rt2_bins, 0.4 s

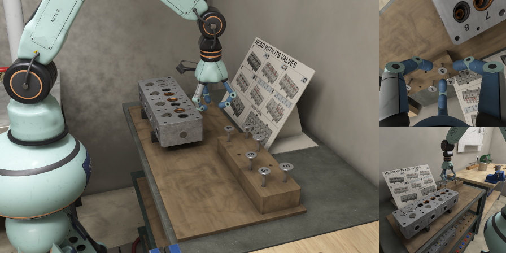R 476 -73 178, -1 1 -100, 86 52 0, 43, tips 0 -29 132, 26 15 132, -25 15 132. Base. Camera 147 -1128 681, 21 86 -45, 97 -26 -4

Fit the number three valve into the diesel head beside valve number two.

0 143 57 125 128 128 123 178 128 128 128 128 128 128 128 128 128 128 128 128
